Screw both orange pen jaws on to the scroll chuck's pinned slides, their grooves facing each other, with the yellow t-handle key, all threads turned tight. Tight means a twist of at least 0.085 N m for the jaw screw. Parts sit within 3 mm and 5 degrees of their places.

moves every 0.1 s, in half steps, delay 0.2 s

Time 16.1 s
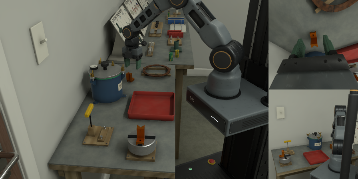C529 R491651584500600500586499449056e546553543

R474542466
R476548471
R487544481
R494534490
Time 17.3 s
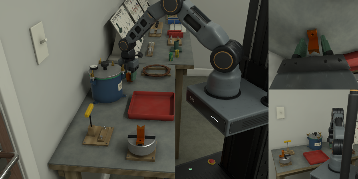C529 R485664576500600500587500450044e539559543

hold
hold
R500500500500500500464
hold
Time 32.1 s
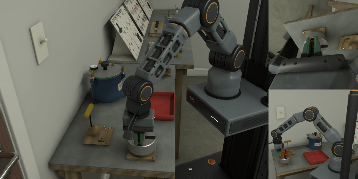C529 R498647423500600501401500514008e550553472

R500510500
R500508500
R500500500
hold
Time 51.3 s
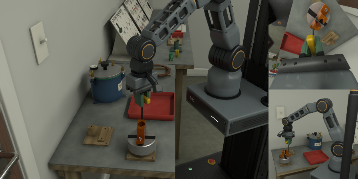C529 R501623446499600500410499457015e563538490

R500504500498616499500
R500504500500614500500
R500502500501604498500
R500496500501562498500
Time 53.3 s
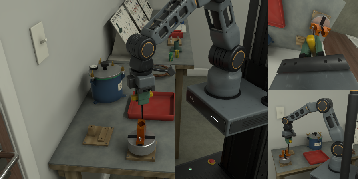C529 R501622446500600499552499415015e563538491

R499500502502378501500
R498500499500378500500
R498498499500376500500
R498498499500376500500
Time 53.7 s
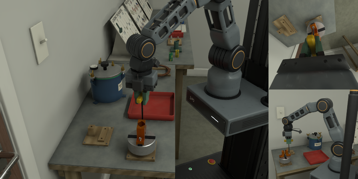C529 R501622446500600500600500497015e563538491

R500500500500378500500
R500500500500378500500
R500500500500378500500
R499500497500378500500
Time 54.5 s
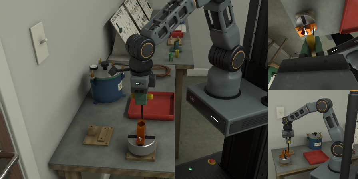C529 R501622446500600500508500600015e563538491

R500506500
hold
hold
R500504500500532500500
R499504502500564500500
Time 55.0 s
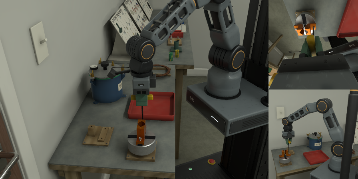C529 R501623446500600500505500600015e563538491

R499504502500580500500
R500504500500582500500
R500504500501582498500
R502504501501582498500
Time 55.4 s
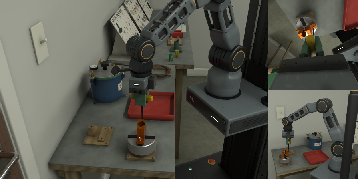C529 R501623446500600500546501589015e563538491

R502504501500582500500
R502504501500584500500
R502504501501596498500
R502504501499610497500
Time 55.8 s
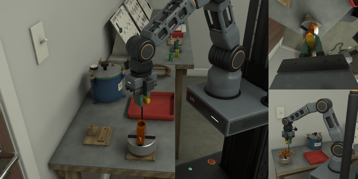C529 R501623446499600500587501549015e563538491

R502504501498618499500
R503504499500618500500
R503504499501618498500
R503504499498620499500
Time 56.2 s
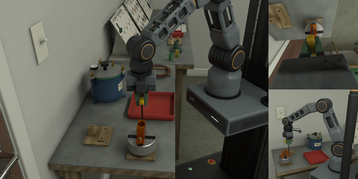C529 R501623446499600500597500474015e563538491

R502504501498620499500
R503504499498618499500
R501504498501618498500
R501504498501618498500
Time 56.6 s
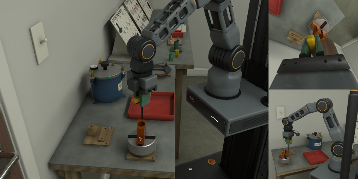C529 R501623446500600500545500411015e563538491

R500504500500620500500
R500504500498620499500
R500504500498620499500
R501504498500618500500
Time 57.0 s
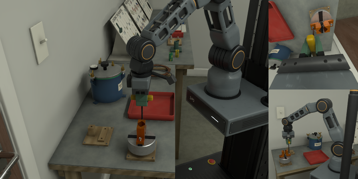C529 R501623446500600500464500407015e563538491

R501504498500618500500
R501504498498618499500
R500504500498620499500
R498502499498620499500
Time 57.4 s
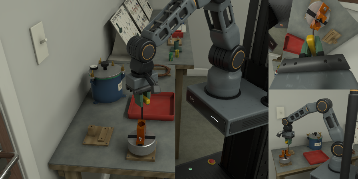C529 R501623446499600500407499464015e563538490

R498502499498618499500
R498500499498608499500
R501494498500564500500
R501488498500510500500
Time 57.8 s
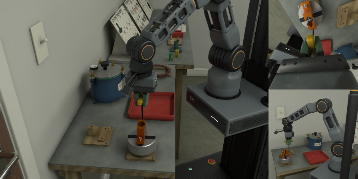C529 R501624446500600500411500546015e562538490

R500490500499448502500
R500496500500404500500
R502500501500382500500
R502500501500378500500
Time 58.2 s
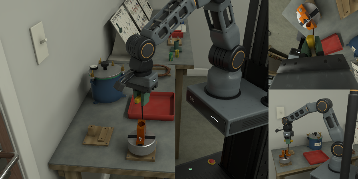C529 R501622446500600500408500540015e563538491

R502500501500378500500
R500500500501378498500
R500500500501378498500
R499498502500378500500
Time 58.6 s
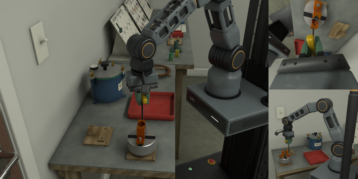C529 R501622446500600500410500456015e563538491

R501498503500376500500
R501500503500378500500
R500500500500378500500
R500500500500378500500
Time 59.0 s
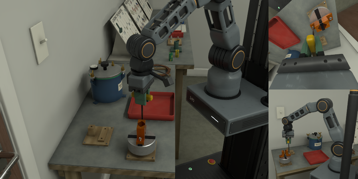C529 R501622446500600500478500403015e563538491

R500500500501376498500
R499500502501376498500
R497500501500378500500
R499500502500378500500
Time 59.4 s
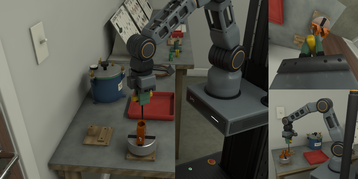C529 R501622446501600500569500428015e563538491

R500500500500378500500
R498500499500378500500
R498498499500376500500
R500498500500376500500
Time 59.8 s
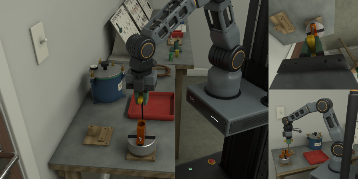C529 R501622446500600500600500496015e563538491

R500500500500378500500
R498500499500378500500
R498502499500378500500
R500502500500386500500
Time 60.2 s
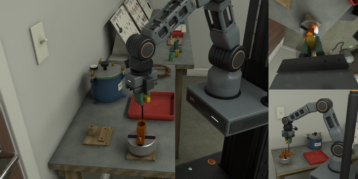C529 R501622446500600500558500582015e563538491

R500506500500426500500
R500508500500470500500
R500508500
R500504500
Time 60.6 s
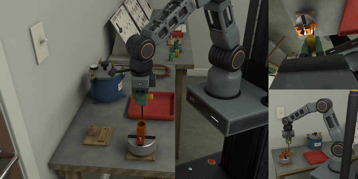C529 R501623446500600500507500600015e563538491

R500504500
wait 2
R500504500500532500500
R500504500500564500500
R500504500500580500500
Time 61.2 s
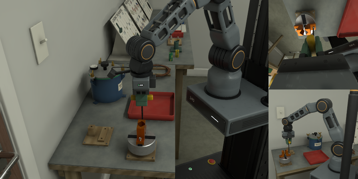C529 R501623446500600500508500600015e562538490

R502504501500582500500
R502504501498582499500
R502504501498582499500
R500504500499582497500
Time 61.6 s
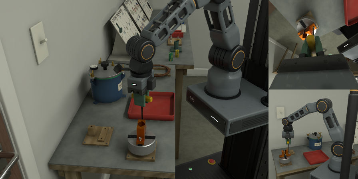C529 R501623446499600500565500576015e563538491

R502504501501584498500
R502504501500596500500
R502504501500610500500
R502504501499616497500
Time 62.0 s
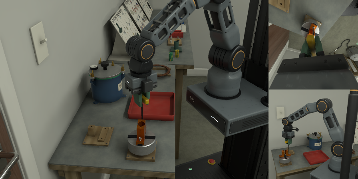C529 R501623446500600500594500534015e563538491

R503504499499618497500
R503504499500618500500
R503504499500618500500
R503504499498618499500
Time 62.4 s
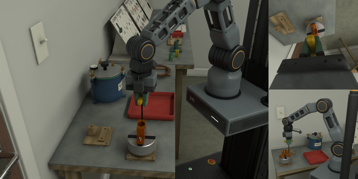C529 R501623446500600500589500454015e563538491

R501504498498618499500
R501504498499618497500
R501504498499618497500
R500504500498620499500
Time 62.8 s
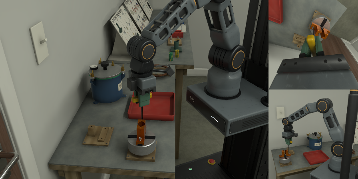C529 R501623446499600500526500403015e563538491

R500504500500620500500
R501504498500618500500
R501504498500618500500
R501504498498618499500
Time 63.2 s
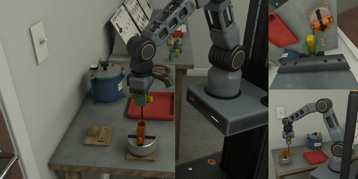C529 R501623446500600500445500416015e563538490

R500504500498618499500
R500504500498618499500
R500504500500620500500
R500504500501620498500
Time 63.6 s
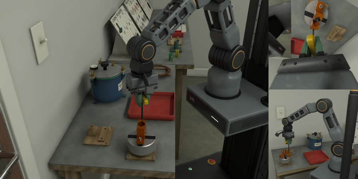C529 R501623446499600500400499494015e563538490

R500502500499610497500
R499496502498566499500
R500492500500510500500
R500490500500450500500
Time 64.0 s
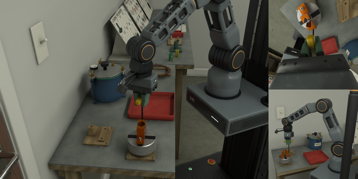C529 R501623446500600500420500560015e563538491

R502496501500406500500
R502498501500384500500
R502500501500378500500
R500500500500376500500
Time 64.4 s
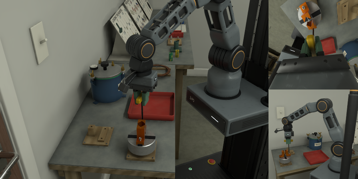C529 R501622446500600500402500520015e563538491

R500500500500378500500
R500500500500378500500
R502500501501378498500
R501500503501376498500
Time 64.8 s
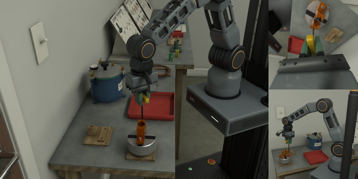C529 R501622446500600500422500437015e563538491

R499500502500378500500
R500500500500378500500
R500498500500376500500
R500498500500376500500
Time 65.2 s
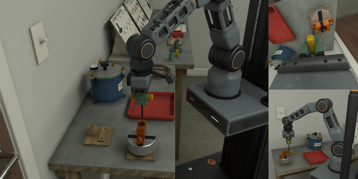C529 R501622446500600500510500401015e563538491

R499500502500378500500
R499500502500378500500
R499500502500376500500
R497500501500376500500
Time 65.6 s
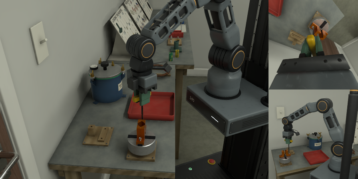C529 R501622446500600500577500436015e563538491

R498500499500376500500
R498500499500378500500
R500500500500378500500
R500500500500378500500
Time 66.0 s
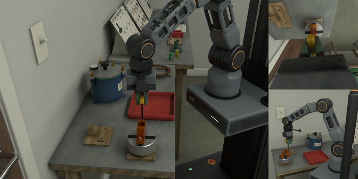C529 R501622446500600500595500530015e563538491

R500500500500376500500
R499500497500376500500
R501502498500386500500
R500506500500428500500
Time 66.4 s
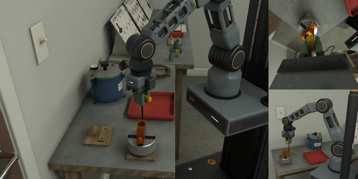C529 R501622446500600500538500593015e563538491

R500508500500472500500
R500506500500494500500
R500504500
R500504500
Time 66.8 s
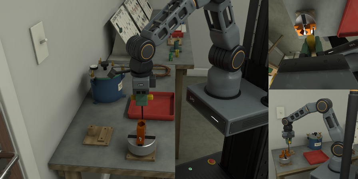C529 R501623446500600500506500600015e562538490

hold
hold
R500498500
R500494500
R499492502
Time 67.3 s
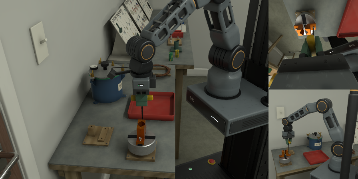C529 R501623446500600500506500600015e562538490

R501496503
R501502503
R500506500
R500506500
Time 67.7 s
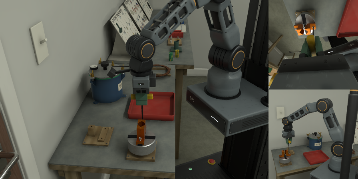C529 R501623446500600500506500600015e563538491

R500506500
hold
hold
hold
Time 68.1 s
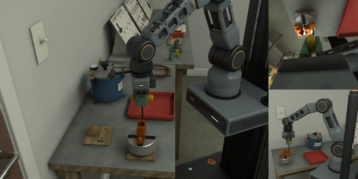C529 R501624446500600500506500600015e563538491

R500502500500546500500
R500502500498590499500
R502502501498612499500
R502500501498614499500
R502500501500614500500
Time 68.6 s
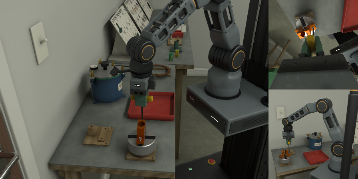C529 R501624447500600500554500584015e563538491

R502500501501614498500
R502500501499614497500
R502500501498614499500
R503500499500614500500
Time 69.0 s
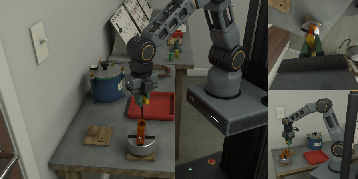C529 R501624447500600500596500528015e563538491

R501500498500614500500
R501500498498614499500
R501500498498616499500
R501500498498616499500
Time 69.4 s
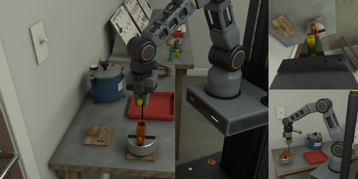C529 R501624447500600501586500449015e563538491

R501500498500614500500
R501500498498614499500
R501500498498614499500
R501500498498614499500
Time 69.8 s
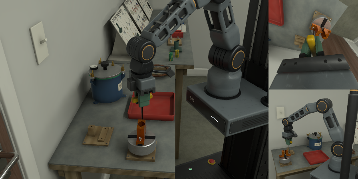C529 R501624446500600500521500402015e563538491

R501500498500614500500
R501500498500614500500
R500500500498616499500
R500500500498616499500
